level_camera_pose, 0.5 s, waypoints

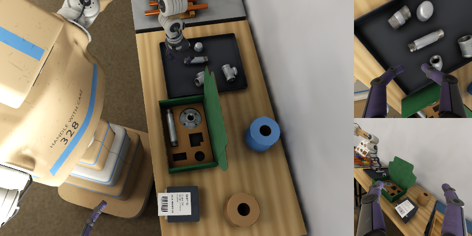R -144 833 4, 76 7 65, 64 -29 -71, 126, tips 0 -74 146, 0 74 147. L 32 1104 646, 19 98 -7, 95 -20 -25, 36, tips 0 27 146, 0 -26 146. Base. Camera 1181, 1 94 34, 100 -1 0
R464708251576507565564471429126t500500500i500500500 L508776411519598493595480475036t500500500i500500500 B500500500

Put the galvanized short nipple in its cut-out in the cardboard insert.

R464708251576507565563471429126 L510778429528596509540497409036
